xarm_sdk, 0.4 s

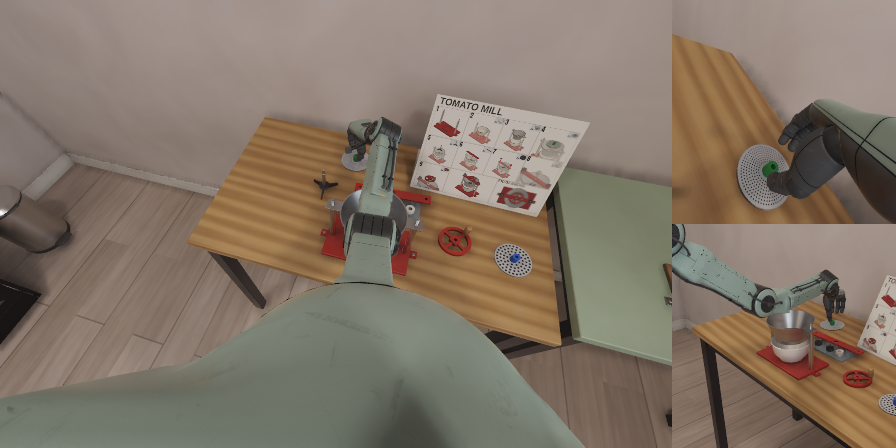R 862 112 57, 16 8 -98, 87 46 18, 49, tips 19 22 149, 27 90 150, 5 90 150, -17 90 145. Camera 97 15 802, 51 11 -85, 22 -98 0
arm.set_servo_cartesian([861.7, 112.0, 56.6, 169.8, 0.1, 118.0])
arm.set_gripper_position(358)
arm.move_thumb(19.3, 22.5, 148.8)
arm.move_index(27.5, 90.0, 150.0)
arm.move_middle(4.9, 90.1, 149.9)
arm.move_ring(-16.6, 90.5, 145.3)

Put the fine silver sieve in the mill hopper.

arm.set_servo_cartesian([861.8, 112.1, 54.2, 169.9, 0.1, 117.9])
arm.set_gripper_position(359)
arm.move_thumb(19.4, 22.3, 148.9)
arm.move_index(27.5, 90.1, 150.0)
arm.move_middle(5.0, 89.9, 149.8)
